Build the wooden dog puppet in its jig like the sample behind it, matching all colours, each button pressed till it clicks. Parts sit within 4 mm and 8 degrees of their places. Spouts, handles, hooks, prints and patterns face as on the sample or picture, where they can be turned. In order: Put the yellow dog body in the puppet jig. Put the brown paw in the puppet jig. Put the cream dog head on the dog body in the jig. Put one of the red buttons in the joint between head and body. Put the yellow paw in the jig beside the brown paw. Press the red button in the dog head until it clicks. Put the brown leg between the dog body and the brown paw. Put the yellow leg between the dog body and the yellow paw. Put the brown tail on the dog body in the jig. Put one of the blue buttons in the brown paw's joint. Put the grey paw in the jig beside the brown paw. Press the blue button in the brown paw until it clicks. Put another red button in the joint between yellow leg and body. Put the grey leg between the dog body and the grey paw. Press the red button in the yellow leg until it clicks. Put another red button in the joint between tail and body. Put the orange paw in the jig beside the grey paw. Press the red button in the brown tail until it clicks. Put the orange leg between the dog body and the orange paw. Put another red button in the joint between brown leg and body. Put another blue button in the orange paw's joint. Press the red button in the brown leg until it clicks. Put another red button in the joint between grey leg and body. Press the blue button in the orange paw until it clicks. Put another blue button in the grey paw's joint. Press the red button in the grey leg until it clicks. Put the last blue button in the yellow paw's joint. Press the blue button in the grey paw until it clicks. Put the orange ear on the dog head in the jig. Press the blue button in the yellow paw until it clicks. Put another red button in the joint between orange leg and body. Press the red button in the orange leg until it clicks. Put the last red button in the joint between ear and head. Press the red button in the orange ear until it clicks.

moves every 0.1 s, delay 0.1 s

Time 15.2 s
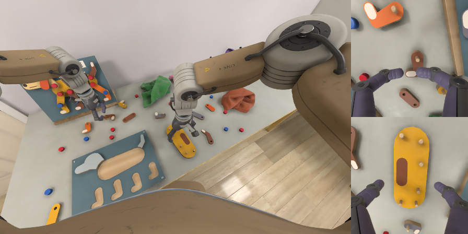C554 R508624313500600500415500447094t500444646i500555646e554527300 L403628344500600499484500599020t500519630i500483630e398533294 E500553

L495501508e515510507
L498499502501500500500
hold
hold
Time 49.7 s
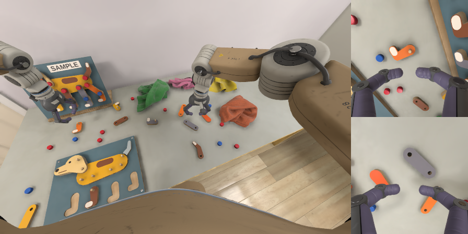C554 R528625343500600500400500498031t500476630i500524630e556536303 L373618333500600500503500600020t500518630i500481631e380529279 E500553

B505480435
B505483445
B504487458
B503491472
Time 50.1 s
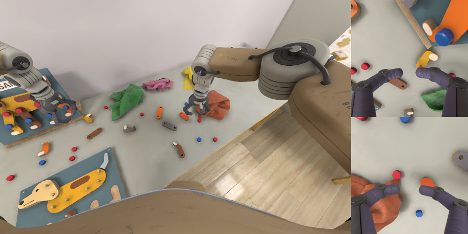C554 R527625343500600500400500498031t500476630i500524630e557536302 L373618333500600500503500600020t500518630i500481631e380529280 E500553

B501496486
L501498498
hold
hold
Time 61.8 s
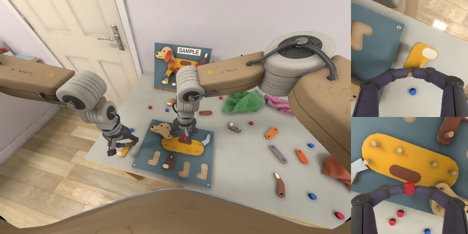C554 R510626312500600500400500492016t500483630i500516630e557533302 L449623298500600500401500483003t500511629i500491630e402529296 E500553

B503513531
B502506516
hold
hold
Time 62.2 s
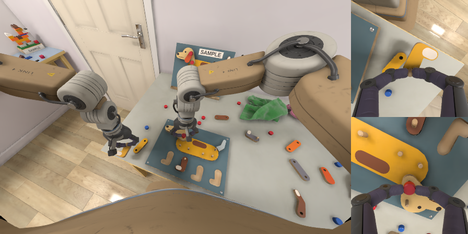C554 R511626312500600500400500492016t500483630i500516630e558533302 L449623299500600500401500483003t500511629i500491630e403529296 E500553

hold
hold
Lt500488493i500520485
hold
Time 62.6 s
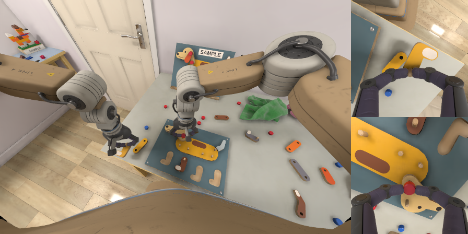C554 R510626312500600500400500492016t500483630i500516630e557533302 L448623299500600500401500483003t500511629i500491630e402529296 E500553

hold
R502500501
R502501502
R502504502
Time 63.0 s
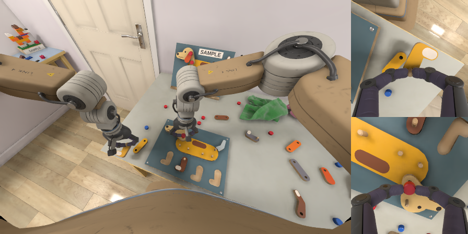C554 R510627313500600500400500492016t500483630i500516630e557533302 L448623299500600500401500483003t500511629i500492630e402529296 E500553

R501507500
R501506499
R501503499
hold
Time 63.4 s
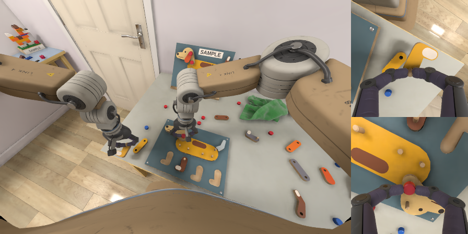C554 R511629313500600500400500492016t500483630i500516630e557534302 L448623299500600500401500483003t500511629i500492630e402529296 E500553

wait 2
R501499499
R501500498
R501501498
R500501499
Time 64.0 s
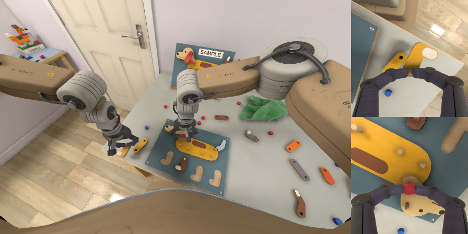C554 R511630313500600500400500492016t500483630i500516630e557535302 L448623299500600500401500483003t500511629i500492630e402529296 E500553

R500502499
R501502499
R501502499
R501501499
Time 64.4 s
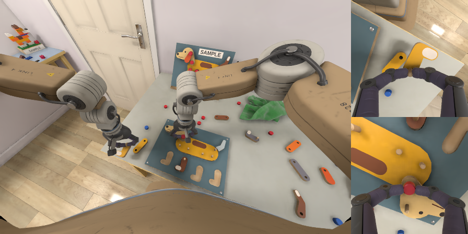C554 R510631313500600500400500492016t500483630i500516630e556536302 L448623299500600500401500483003t500511629i500492630e402529296 E500553

R501501498
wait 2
Rt500505498i500492496
R501499499t500502500i500497499
Rt500499500i500501500
Rt500497500i500503500
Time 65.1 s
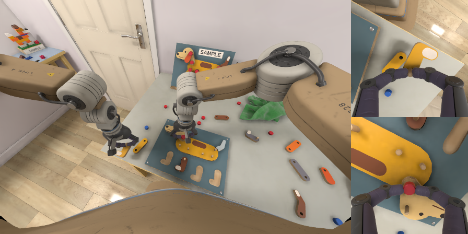C554 R510632313500600500400500492016t500483630i500516630e556536302 L448623299500600500401500483003t500511629i500492630e402529296 E500553

Rt500494500i500505500
Rt500493501i500506500
Rt500496500
Ri500503501
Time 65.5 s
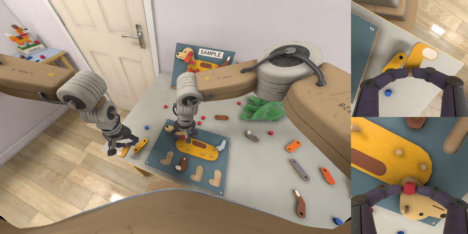C554 R510632313500600500400500492026t500478630i500520630e556536302 L448623299500600500401500483003t500511629i500492630e402529296 E500553

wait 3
R501498499
hold
R501497499
R501497499
R502492499
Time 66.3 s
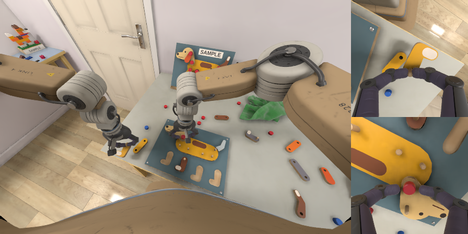C554 R510632313500600500400500492031t500476630i500523631e556536302 L448623299500600500401500483003t500511629i500492630e402529296 E500553

R503488499
R509489499
R514493499
R514498499
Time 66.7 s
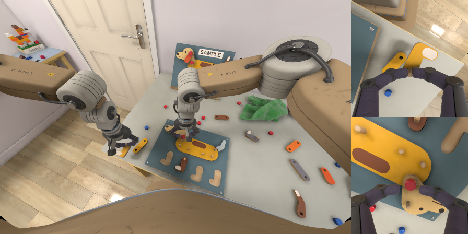C554 R512628313500600500400500492031t500476630i500523631e558534302 L449623299500600500401500483003t500511629i500492630e402529296 E500553

R510501499
R506506499
R503509499
R502510498
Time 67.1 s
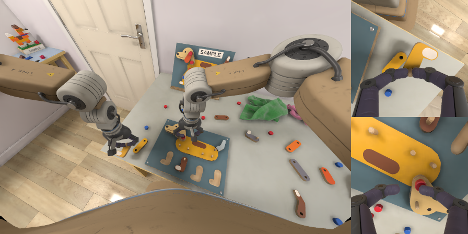C554 R516629313500600500400500492031t500476630i500523630e562534303 L448623299500600500401500483003t500511629i500492630e402529296 E500553

R503511498
R504510499i500502505
R505510499i500503507
Ri500504508
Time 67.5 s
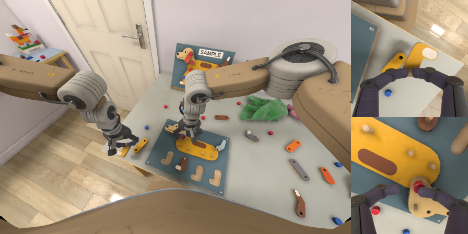C554 R515631314499600500400499491028t500476630i500521625e563536303 L449623299500600500401500483003t500511629i500492630e402529296 E500553

Ri500504510
Ri500505511
Ri500506512
R505509498i500506512
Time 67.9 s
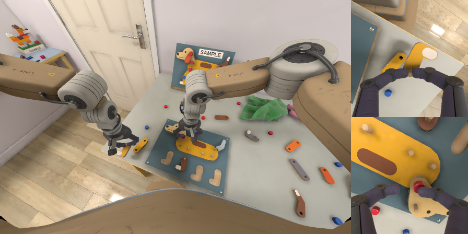C554 R515631314498600500400498491029t500476630i500521625e563536304 L449623299500600500401500483003t500511629i500492630e402529297 E500553

R505510498i500507512
R507512498i500508513
R508513497i500509513
hold
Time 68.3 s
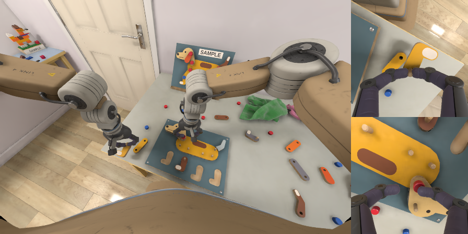C554 R515630314497600500400498491028t500476630i500521627e563536304 L449623299500600500401500483003t500511629i500492630e402529297 E500553

hold
hold
R508505497 L505499499
R509497496i500510512 L511499498
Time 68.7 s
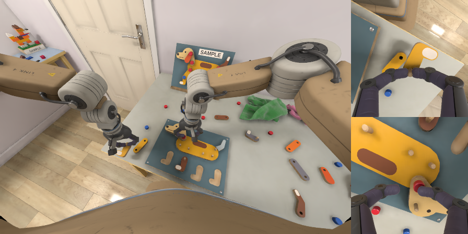C554 R515630314497600500400497492028t500476630i500521627e564536304 L449623299500600500401500483003t500511629i500492630e403530297 E500553

R507492496500500496500 L525500497
R505490497 L539501495
R505492499500497498500i500504503 L551502493
R509495503500493499500i500498498 L556502492i500521484
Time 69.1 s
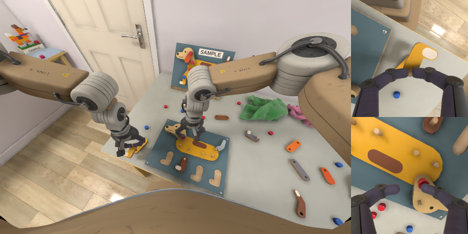C554 R518627313500600500400500492037t500476630i500529638e565533303 L458624298500600500401500483003t500511629i500492630e411530299 E500553

R522499512500484499500i500494493e511491500 L558502492
R535502522500474500500i500494493 L559502492e558498502
R545503529500466500500i500496495 L553503493e555492496
R550503532500461500500 L546502494
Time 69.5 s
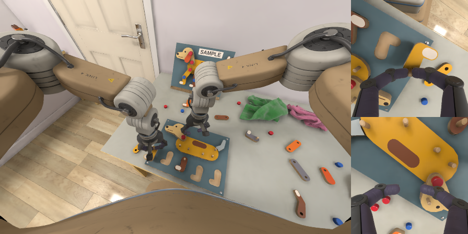C554 R526626318501600500405501470032t500476630i500525633e569530303 L481625295499600499402499483003t500511629i500492630e435532302 E500553

R552503533500459500500 L532501496
R552504534500458500500e524503498 L517501496
R551504534500458500500e520511498 L506500499
R551504533500459499500e518517500 L501499499
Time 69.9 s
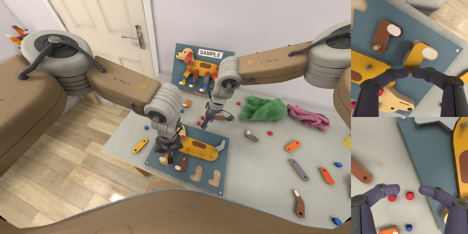C554 R546629333500600500435500424030t500476630i500523631e580528302 L495627294499600500402499483003t500511629i500492630e449532300 E500553

R546503530501463499500e511518500
R541503525501467499500e505517500
R528502517501476500500e500512501
R514501509501487500500e498510501
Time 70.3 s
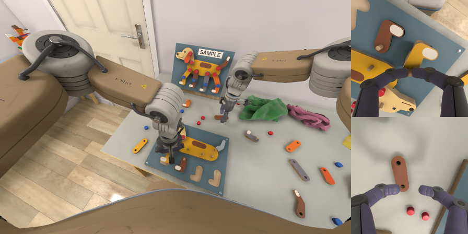C554 R566631346500600500482500402030t500476630i500523631e586534302 L495627294500600500401500483003t500511629i500492630e449532300 E500553

Re497506501
hold
R499497499
hold
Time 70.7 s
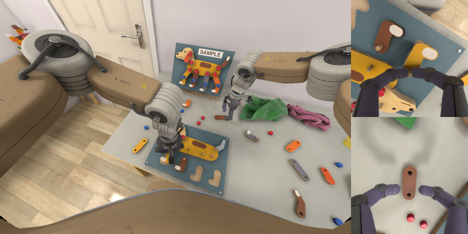C554 R570631348500600500494500400030t500476630i500523631e587536302 L495627294500600500401500483003t500511629i500492630e449532300 E500553

hold
hold
R498498498 L498499499
R497498497 L497499499
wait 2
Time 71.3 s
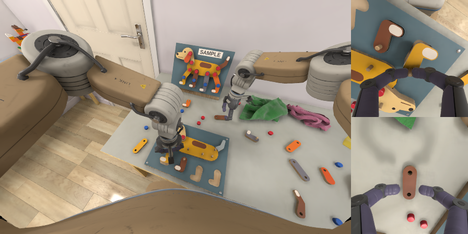C554 R569631348500600500494500400030t500476630i500523631e586536302 L495627294500600500401500483003t500511629i500492630e449532300 E500553

hold
R498500499t500496500i500504499 L499501499500502499500
R497503499 L499504499499503499500
R495508498 L498509499499503498500
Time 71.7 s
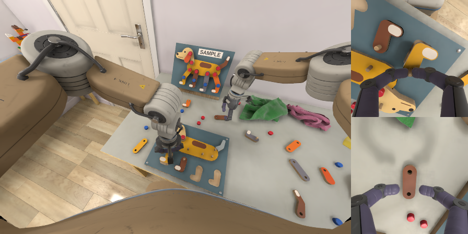C554 R569632348500600500494500400034t500474630i500525631e586536302 L495627294500600500401500485003t500511629i500492630e448532300 E500553

R496514498i500502500 L499512499499502498500
R497517499 L499511498
R498516499 L499507499
R499510498
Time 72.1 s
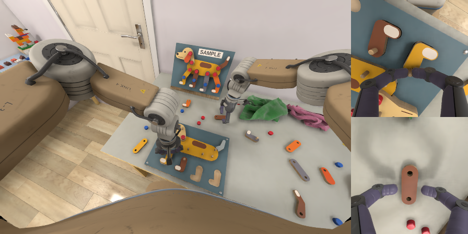C554 R568638348500600500494500400038t500472630i500527630e584540302 L495632294502600498401502487003t500511629i500492630e447535301 E500553

R499505498
hold
hold
R500499498t500506500i500495500 L499499499
Ri500490500 L499500499
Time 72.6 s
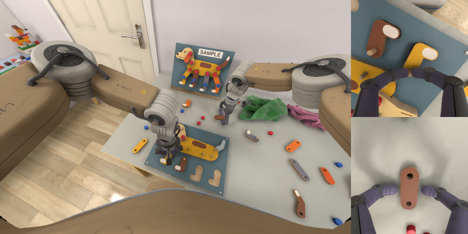C554 R568640348500600500494500400039t500472630i500527630e583543302 L495633294502600498401502487003t500511629i500492630e447536301 E500553

L500502499
R499499498t500502500i500496500 L500502499
Rt500497500i500501500 L499502499
Rt500503498i500493497 L499502499
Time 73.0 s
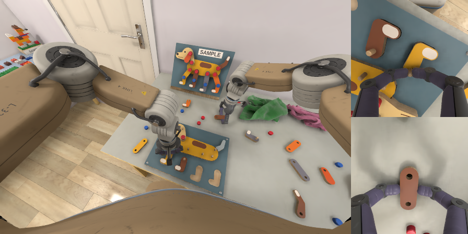C554 R568641348500600500494500400026t500477630i500520630e583543302 L495633294502600498401502487003t500511629i500492630e448537301 E500553

Rt500508495i500485492 L499502499
Rt500513494i500480489
Ri500483491
Rt500514494i500480490
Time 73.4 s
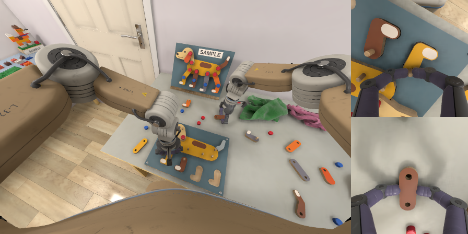C554 R568641348500600500494500400023t500478628i500518629e583543302 L495634294502600498401502487003t500511629i500492630e448537301 E500553

hold
hold
Rt500512494i500480489
R499495497t500511495i500482491 Lt500494497i500512493
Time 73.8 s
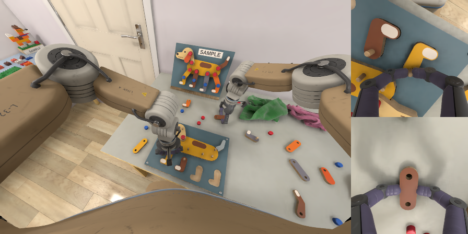C554 R568641348500600500494500400023t500478629i500518630e583543302 L495634294502600498401502487003t500511629i500492630e448537301 E500553

R497488496500499500500i500483491 Lt500500501i500501500
R491476490500494500500t500510496i500484492 Lt500502500i500498500
R480465479500487500500 Lt500504500i500496500
R469466467500480499500t500509496i500485492 L499499498t500510500i500488500
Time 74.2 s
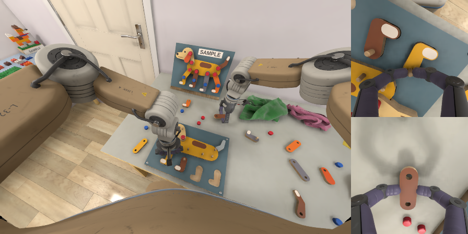C554 R565634346500600500499500400023t500478629i500518630e585539302 L495634294502600498401502487006t500513630i500490630e448537301 E500553

R460479458499474499500i500486493 L499498498t500519501i500480500
R454490454499471500500 L498494499500501500500t500513501i500485500
R452496451499469500500 L497489500i500492500
R453499452499469500500e477494504 L490485502500505500500t500500501
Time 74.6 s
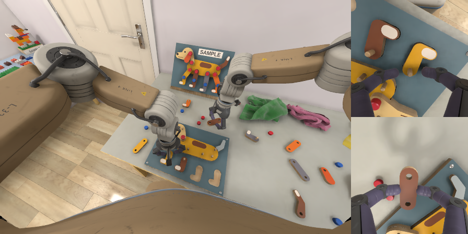C554 R549627329501600501536501407023t500478629i500518630e587530301 L495633294502600498401502488039t500529631i500473631e448537301 E500553

R453500452499470500500e470495504 L478483505500512500500t500499500
R453499452499470500500 L465486508500519500500t500499499
R452499450499469500500 L454492511501525500500t500499499e461485502
R454498453499470500500 L449497513501528501500e457486501
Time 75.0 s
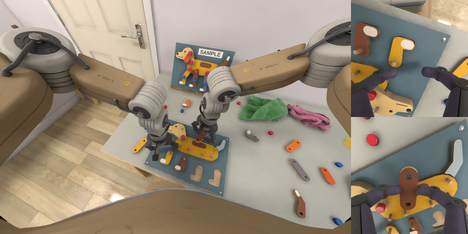C554 R530627310501600501572500431023t500478629i500518630e576527303 L484627296502600498400502507039t500528631i500473631e439531302 E500553

R459499458499474500500 L448499513501529501500e457490498
R468499468499480501500 L450502512501527501500e459494496
R482499479499487501500 L454507510501525501500
R492499489 L465509508501520501500
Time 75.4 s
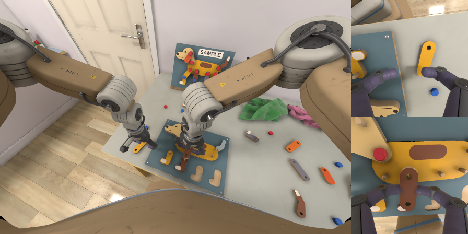C554 R515627294501600500591499459023t500478629i500518630e560527302 L464628302501600499411501545038t500528630i500473631e422527301 E500553

R498499496500498500500 L480507505501512501500
L491504502500506501500
hold
hold
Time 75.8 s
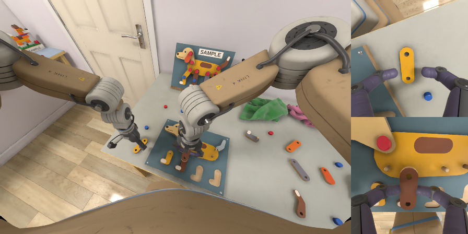C554 R514627293501600500593499462023t500478629i500518630e557528301 L456631304500600500419500559038t500528630i500473631e414528300 E500553

L501499499
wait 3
R502498500 L502498499
L503498499
R502499500
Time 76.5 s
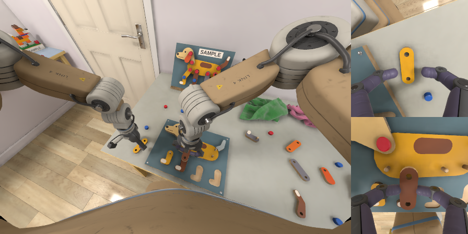C554 R514627293501600500592499462023t500478629i500518630e557528301 L456631304500600500419500559038t500528630i500473631e414528300 E500553

hold
hold
R501500499 L501500498
R501501499499501500500 L501503497
R501504499 L501508496
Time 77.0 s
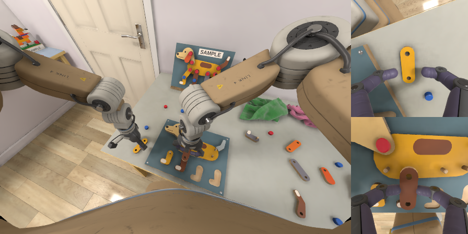C554 R515627293501600500592499462023t500478629i500518630e558528302 L456632304500600500419500559038t500528630i500473631e414528300 E500553

R501505499 L501513497
R501505499 L501517498
R501503499 L501516498
L501511498
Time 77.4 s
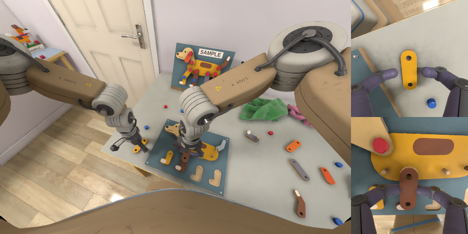C554 R515629293501600499592499461023t500478629i500518630e558529302 L456637303500600499419500559038t500528630i500473631e415532301 E500553

L500505499
hold
L500500499
hold
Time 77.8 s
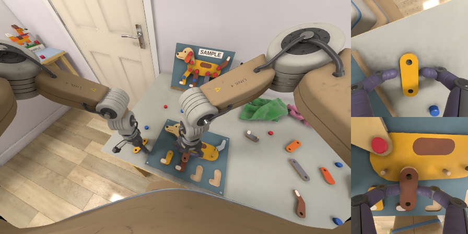C554 R515630293501600499592499461023t500478629i500518630e558530302 L457640303500600500419500559038t500528630i500473630e416535301 E500553

hold
R500499500 Lt500490500i500510500
R500500500500500501500 Lt500495498i500508497
R500501499t500508497 Lt500490496i500516493
R500502499 Lt500488494i500519489
R500503499 Li500517492
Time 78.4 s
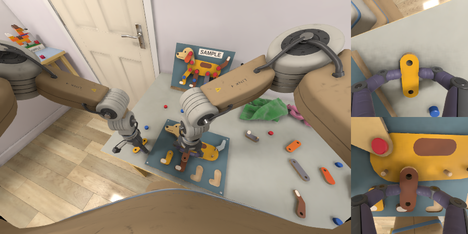C554 R514631293500600499592499461023t500478629i500518630e558530302 L456641303500600500419500559024t500521628i500481628e416535301 E500553

R500503499 Lt500488495
R501503498 Lt500488495i500518492
R501504498 Lt500487494i500520491
R501504499 Li500520490
